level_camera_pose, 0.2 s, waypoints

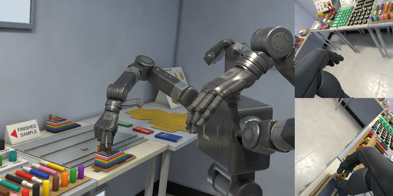R -104 465 1333, 0 100 0, -24 0 -97, 7, tips 16 36 124, 24 57 125, 6 58 125, -10 41 57, -22 41 52. L 169 202 793, 0 100 0, 95 0 31, 96, tips 15 12 123, 21 -106 124, 4 -106 125, -13 -107 122, -28 -104 102. Base. Camera 556, 2 19 98, 100 -10 0
R474616583500600500476500403007t500500500i500500500m500500500r500500500l500500500 L542551448500600500595500531096t500500500i500500500m500500500r500500500l500500500 B500500500

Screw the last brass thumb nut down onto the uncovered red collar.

R474616583500600500448500414000t501512496i498495498m500494498r500501499 L542550448500600500595500531096
